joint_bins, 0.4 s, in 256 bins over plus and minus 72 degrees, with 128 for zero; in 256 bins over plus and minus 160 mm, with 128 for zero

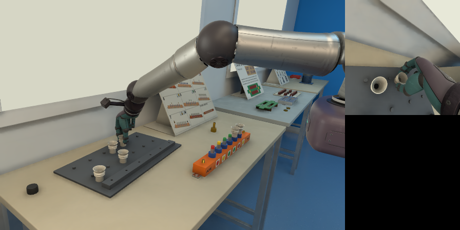R joints -33 88 -53 56 47 26 27, 760 72 38, 0 0 -100, 88 -48 0, 24, tips 15 26 124, 24 65 125, 6 66 125, -10 40 65, -22 39 58. Torso joints 844. Base. Camera 129 728 418, 51 -81 -29, -84 -55 6

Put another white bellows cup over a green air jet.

125 112 135 152 132 120 109 23 128 134 126 128 125 127 128 125 127 128 128 126 128 129 126 129 128 128 128
